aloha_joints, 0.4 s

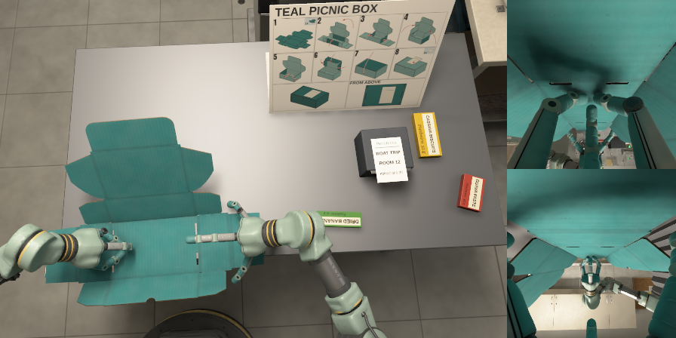R joints 46 47 -41 92 -93 89 30, 495 -160 53, -3 85 -53, -87 23 42, 142, tips 0 -108 127, 95 55 129, -95 55 129. L joints 69 38 -72 104 -118 86 68, 492 77 19, 2 -48 -88, 85 47 -23, 12, tips 0 12 144, 11 -9 146, -14 -8 147. Torso joints 334. Base. Camera 419 -253 1016, 25 -1 -97, -5 -100 0
[1.198, 0.669, -1.252, 1.818, -2.060, 1.503, 1.180, 0.08, 0.000, 0.012, 0.144, 0.011, -0.009, 0.146, -0.014, -0.008, 0.147, 0.803, 0.821, -0.718, 1.608, -1.630, 1.554, 0.521, 1.00, 0.000, -0.108, 0.127, 0.095, 0.055, 0.129, -0.095, 0.055, 0.129, 0.334, 0.000, 0.000, 0.000]

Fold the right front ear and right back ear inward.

[1.187, 0.675, -1.258, 1.810, -2.060, 1.499, 1.171, 0.13, 0.000, 0.018, 0.148, 0.016, -0.007, 0.147, -0.014, -0.008, 0.147, 0.840, 0.772, -0.762, 1.658, -1.707, 1.524, 0.638, 1.00, 0.000, -0.104, 0.130, 0.091, 0.053, 0.132, -0.091, 0.053, 0.132, 0.334, 0.000, 0.000, 0.000]
